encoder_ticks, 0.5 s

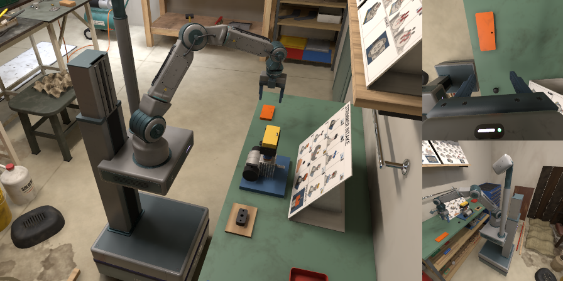R joints -63 34 -35 83 21 69 114, 487 366 156, -1 1 -100, 100 2 -1, 78. Torso joints 383. Base. Camera 621 -967 987, -23 74 -63, 96 30 0
1332,2437,1654,2989,2284,2837,3350,78,383,0,0,2048

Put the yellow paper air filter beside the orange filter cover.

1394,2321,1588,3051,2234,2892,3228,78,383,0,0,2048
